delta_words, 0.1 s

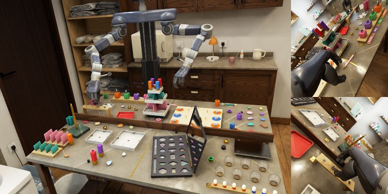R -391 641 1437, -1 100 -4, -18 -4 -98, 27, tips 15 26 124, 24 68 126, 6 68 125, -10 40 66, -21 39 60. L 187 619 1546, -4 100 -1, 77 3 64, 42, tips 15 -18 124, 23 -75 125, 6 -75 125, -10 -40 66, -22 -39 60. Base. Camera 752, -4 40 91, 100 9 0

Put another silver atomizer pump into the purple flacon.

R down 6 away 1 open 1t500500500i500500500m500500500r500500500l500500500 L right 0 open 1t500501500m500500500r500499500l500500500 B500500500
